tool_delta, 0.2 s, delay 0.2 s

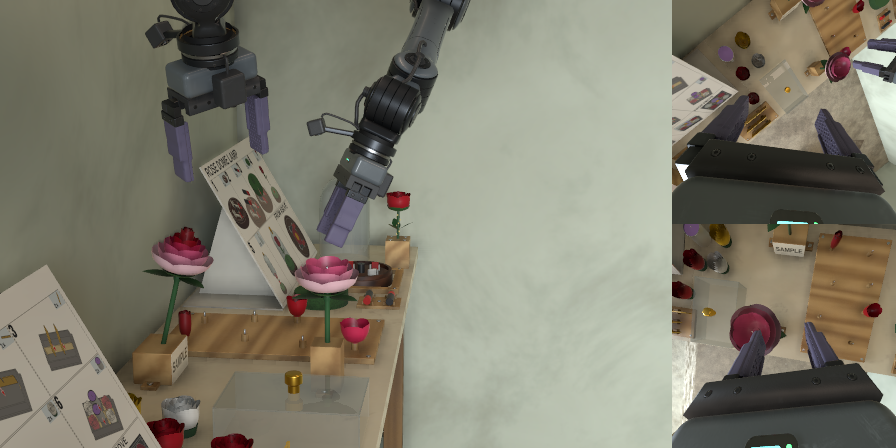R -7 342 1467, -43 90 -8, -19 0 98, 56. L -136 183 1191, 4 95 32, 80 -23 56, 94. Base. Camera 565, 0 22 98, 100 0 0

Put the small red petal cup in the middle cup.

R449564534500498500500 L500500500500500500500 B500500500
